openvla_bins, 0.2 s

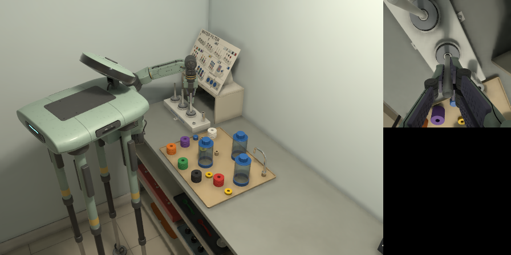R -5 -173 2147, 0 82 57, 100 0 1, 9. Base. Camera 1243, 0 -82 -57

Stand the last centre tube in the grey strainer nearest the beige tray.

128 135 133 128 128 128 0 128 128 128
